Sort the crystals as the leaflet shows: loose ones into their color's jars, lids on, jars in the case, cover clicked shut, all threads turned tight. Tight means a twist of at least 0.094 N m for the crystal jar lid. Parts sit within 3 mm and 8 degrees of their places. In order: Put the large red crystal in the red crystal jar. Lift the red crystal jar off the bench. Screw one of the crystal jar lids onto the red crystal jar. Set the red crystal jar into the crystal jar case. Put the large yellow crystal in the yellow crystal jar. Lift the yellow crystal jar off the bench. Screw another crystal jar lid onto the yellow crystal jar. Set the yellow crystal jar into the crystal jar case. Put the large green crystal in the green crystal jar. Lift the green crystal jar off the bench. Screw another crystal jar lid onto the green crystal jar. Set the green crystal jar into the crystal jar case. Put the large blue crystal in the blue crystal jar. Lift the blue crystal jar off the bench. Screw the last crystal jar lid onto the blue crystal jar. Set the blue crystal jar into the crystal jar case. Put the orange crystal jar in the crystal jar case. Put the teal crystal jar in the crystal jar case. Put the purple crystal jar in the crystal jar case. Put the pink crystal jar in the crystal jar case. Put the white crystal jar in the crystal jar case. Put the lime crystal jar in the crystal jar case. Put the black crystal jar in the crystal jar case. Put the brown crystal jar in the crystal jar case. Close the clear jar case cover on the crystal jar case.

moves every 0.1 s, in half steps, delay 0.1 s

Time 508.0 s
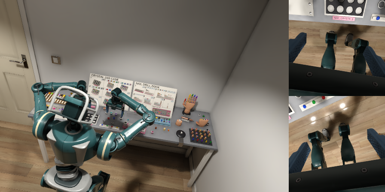C539 R487776527500600500597500478110e549732485 L420785548500600501597500477110e348742532

hold
B502502502
B506507505
B512514510
B517521516
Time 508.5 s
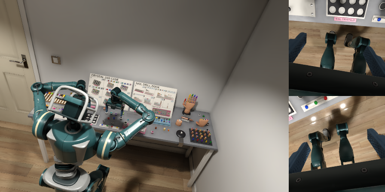C539 R485776529499600500598501479110e548732487 L418785549500600501597500478110e346742533

B522527520
B525531523
B526534524
B526533524
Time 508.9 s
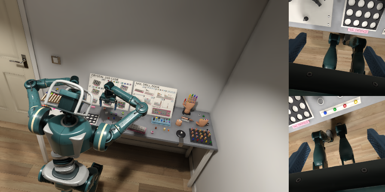C539 R467776547500600500599500486110e532732510 L398785562500600501599500485110e327742541

B526532524
B523529522
B520525519
B515519514
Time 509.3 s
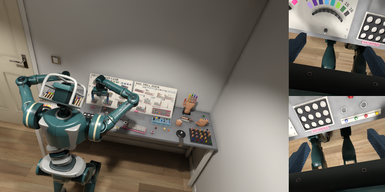C539 R451776561500600500600500492110e519732526 L381785572500600501600500491110e314742545

B510512509
B504505504
hold
hold
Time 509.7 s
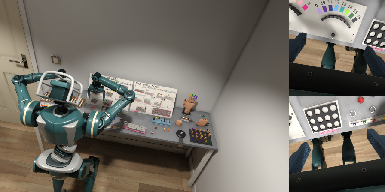C539 R444776566500600500600500494110e512732534 L374785575500600501600500493110e306742547

hold
hold
hold
L501502498498498499500
L501504494497494498500
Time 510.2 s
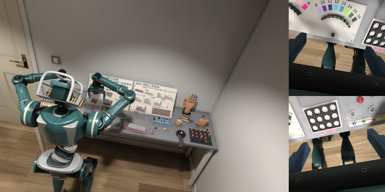C539 R445776565500600500600500494110e512732534 L375785574500600501600500493110e306742547

L505510489493488493500
L507514481487482490500
L509518475482474487500
L513522468478466486500
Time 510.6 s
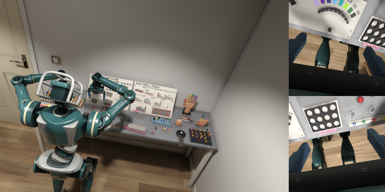C539 R445776565500600500600500494110e512732534 L376788571506600494600494505110e305744547

L514524462472460485500
L517522457466454483500
L519518453460448485500
L520514449453442485500
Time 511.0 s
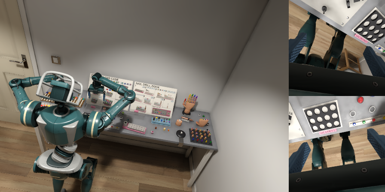C539 R445776565500600500600500494110e512732534 L379793563523594476591487539110e301749544

L520510449446436488500e469540474
L522504450440432491500e470542472
L522496453433432494500e472540469
L521488459424430498500e472536466
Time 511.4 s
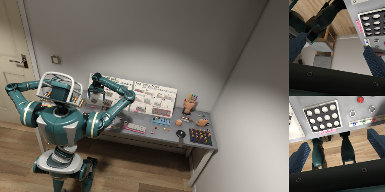C539 R445776565500600500600500494110e512733534 L384794552548577457561507579110e295757539

L518484467417428501500e472530462
L517482473412430505500e469532455
L513476482408434509500e470528453
L507476493402438510500e471524452
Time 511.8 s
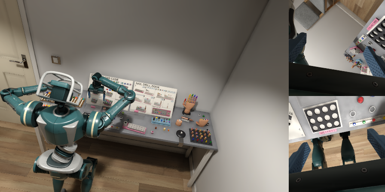C539 R444776565500600500600500494110e512732534 L388790545573547450515560578110e288764530

L503476502399440511500e472516450
L498480511398444510500e476508452
L494484517396448509500e479506454
L491490523397454507500e479504454
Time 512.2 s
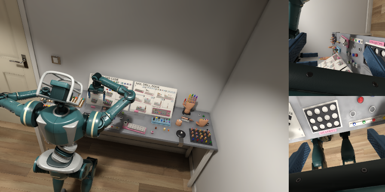C539 R445776565500600500600500494110e512732534 L389786546591517463487598513110e282768520

L486494527400458506500e482500456
L482500529405464505500e485496460
L479506530409466503500e487492464
L478510529413468500500e489492465
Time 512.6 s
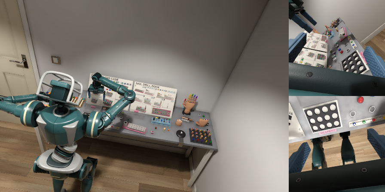C539 R444776565500600500600500494110e512732534 L385785552599501486491578439110e278768510

L477514526421472498500
L479516522431476497500
L481516519440480498500
L483514516448482496500
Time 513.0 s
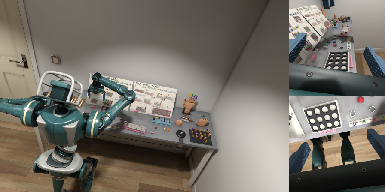C539 R444776565500600500600500494110e512732534 L380788557600498508508532406110e276766503

L484512514460486496500
L488512509469490497500
L491510506479492499500
L496504502488496500500
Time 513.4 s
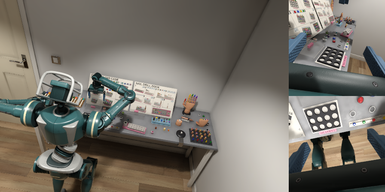C539 R445776565500600500600500494110e512732534 L377791560598499518518503402110e275764500

hold
hold
R504506498500516500460
R510514495500532500460
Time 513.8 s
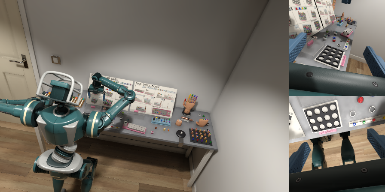C539 R445776565500600500600500493110e512732534 L377791560598500519519500402110e275763500

R520526491500536500460 L500500500
R529536487500536500460
R535544482500538500460
R539550479500538500460
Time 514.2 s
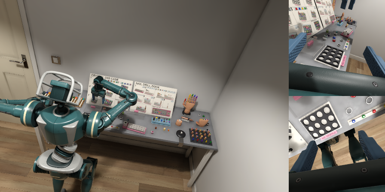C539 R450783563500600500594500465074e516734531 L377791560598500519519500402110e275763500

R540552480500536500460
R542554481500536500464
R540552480500536500500e534520464
R541554479500536500500
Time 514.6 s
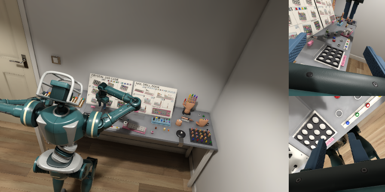C539 R458794559500600500580500441038e524740525 L377791560598500519519500402110e275763500

R541552479500536500500
R540554480500536500500
R540554480500536500500
R540552480500536500500
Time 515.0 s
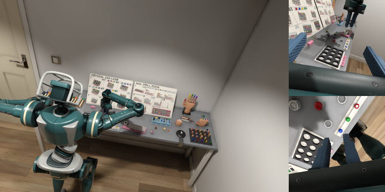C539 R467806554500600500561500421025e531745516 L377791560598500519519500402110e275763500

R540552480500538500500
R541554479500538500500
R539554479500536500500
R535556482500536500500
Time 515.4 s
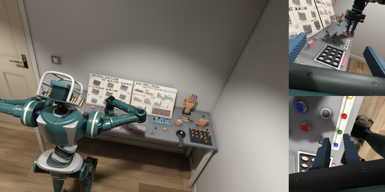C539 R476818550499600500536500407025e536751507 L377791560598500519519500402110e275763500

R529554487500536500500
R522548490500536500500
R513536494498530499500
R504522498500522500500e501500503
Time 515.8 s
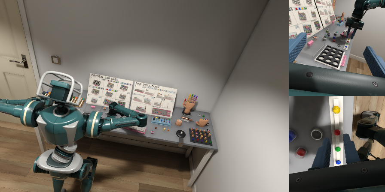C539 R482830547499600500507500400025e539756501 L377791560598500519519500402110e275763500

R500510500500512500500
hold
hold
hold
R500510500501500498500
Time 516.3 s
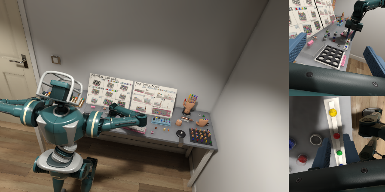C539 R482831547499600500502500400025e539756501 L377791560598500519519500402110e275763500

R502520501
R502524501
R501520498
R501512498
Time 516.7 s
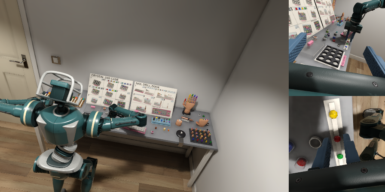C539 R482835547500600500502500400025e538757502 L377791560598500519519500402110e275763500

R500504500
hold
hold
R500500500502500501475
hold
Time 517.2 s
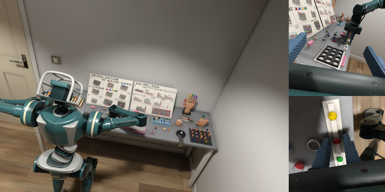C539 R482836547500600500502500400025e538757503 L377791560598500519519500402110e275763500

hold
hold
hold
hold
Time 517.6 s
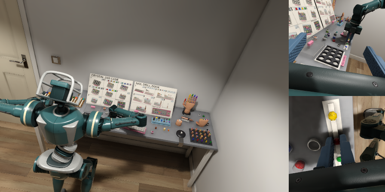C539 R482836547500600501502501400013e539757502 L377791560598500519519500402110e275763500

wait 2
R500490500
R499478502500498500500
R495468509500486500500
R491462518498472499500
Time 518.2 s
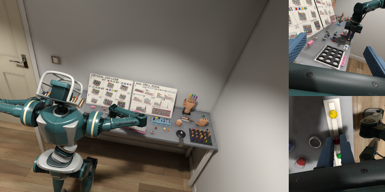C539 R482833547500600501504501400013e539757501 L377791560598500519519500402110e275763500

R482466536498466499500
R475474553500464500500
R470482564500464500500e470482564
R468484567500464500500
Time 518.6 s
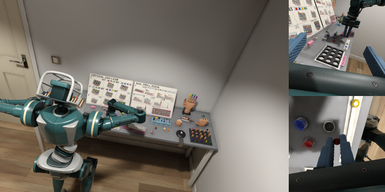C539 R478826556500600500529500404013e536755508 L377791560598500519519500402110e275763500

R469488565501466498500
R473492559502466501500
R481500542502470501500
R490506524500478500500
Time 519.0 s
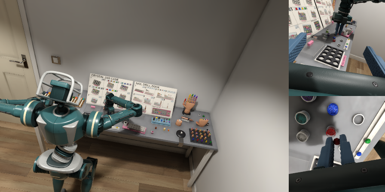C539 R472824569500600500553501415013e529752521 L377791560598500519519500402110e275763500

R495504509500488500500
hold
R500500500
hold
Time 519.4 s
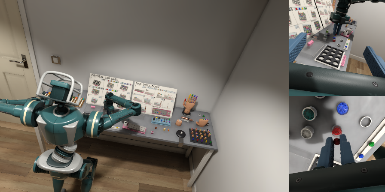C539 R471825571500600500560501420013e527752524 L377791560598500519519500402110e275763500

R500504500
R500518500
R502532501
R502536501
R500530500
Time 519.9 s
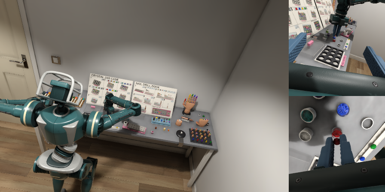C539 R471830571500600500560500420013e526755525 L377791560598500519519500402110e275763500

R500516500
hold
hold
R500500500
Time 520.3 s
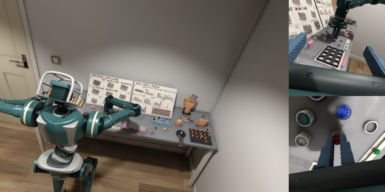C539 R471833571500600500560501420013e526756525 L377791560598500519519500402110e275763500

R500500500500500500520
hold
hold
hold
hold
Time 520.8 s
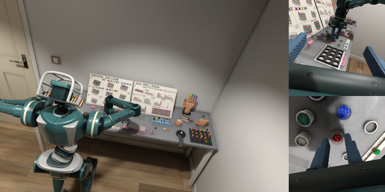C539 R471833571500600500560501420033e526756525 L377791560598500519519500402110e275763500

hold
R500504500
R498508499
R498508499
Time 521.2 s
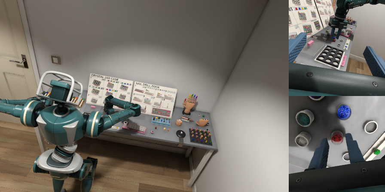C539 R471833571500600500560501420033e526756525 L377791560598500519519500402110e275763500

R497506501
R499504502
hold
hold
